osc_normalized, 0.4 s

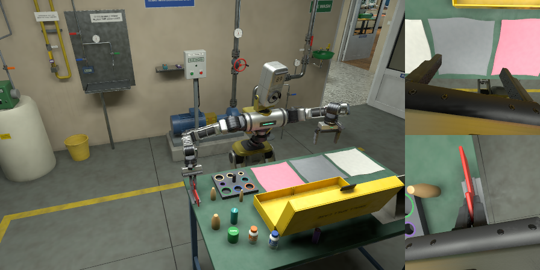R 354 -562 73, 43 0 -90, 0 -100 0, 6. L 391 220 252, 0 0 -100, -21 -98 0, 110. Base. Camera 1452 -807 1037, -84 23 -49, 27 96 -2

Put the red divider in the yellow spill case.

[0.049, 0.084, 0.400, 0.000, 0.000, 0.000, 0.99, 0.000, 0.000, 0.000, 0.000, 0.000, 0.000, -1.00, 0.000, 0.000, 0.000]
